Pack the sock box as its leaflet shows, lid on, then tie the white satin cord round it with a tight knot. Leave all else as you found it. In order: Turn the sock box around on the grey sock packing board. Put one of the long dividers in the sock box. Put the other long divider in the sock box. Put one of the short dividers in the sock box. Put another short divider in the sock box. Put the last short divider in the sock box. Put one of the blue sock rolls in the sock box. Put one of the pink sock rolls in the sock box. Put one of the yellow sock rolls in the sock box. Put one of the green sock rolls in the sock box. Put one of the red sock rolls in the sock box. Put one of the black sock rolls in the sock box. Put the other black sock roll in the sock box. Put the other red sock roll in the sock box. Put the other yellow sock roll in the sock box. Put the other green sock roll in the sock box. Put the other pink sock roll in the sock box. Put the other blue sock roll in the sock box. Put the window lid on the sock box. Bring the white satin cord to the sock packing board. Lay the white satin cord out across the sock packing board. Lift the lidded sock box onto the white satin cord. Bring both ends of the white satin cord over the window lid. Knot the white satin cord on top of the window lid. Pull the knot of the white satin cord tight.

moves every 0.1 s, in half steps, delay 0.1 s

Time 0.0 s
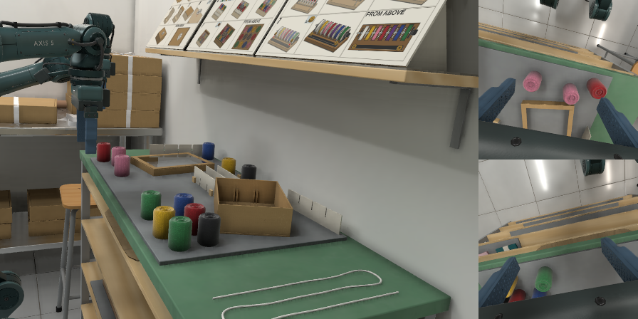C513 R427557479500600500454500589109e381512420 L405544562501600500454501589110e359523612

hold
L495500497
L489500494e495492505
L475500489e488482511
L464498481e482476512
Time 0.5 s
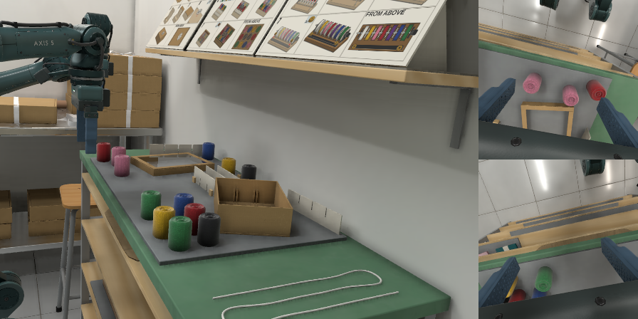C513 R427557479500600500454500589109e381512420 L403544560501600500454501589110e358521613

L464498481e484476509
L473500485e487480507
L484500491e493488504
L493500497
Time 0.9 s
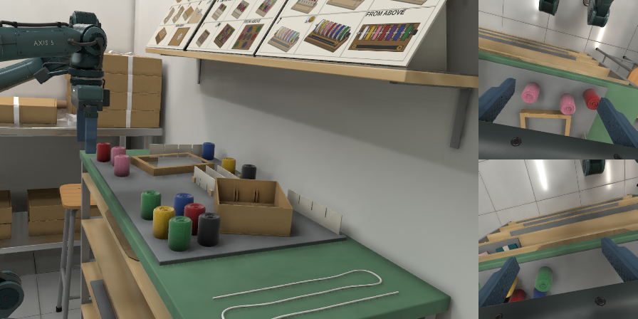C513 R427557479500600500454500589109e381512420 L397544557501600500454500589110e355517614

hold
hold
hold
R500496500 L500496500
R500486500e500486500 L500486500e500486500
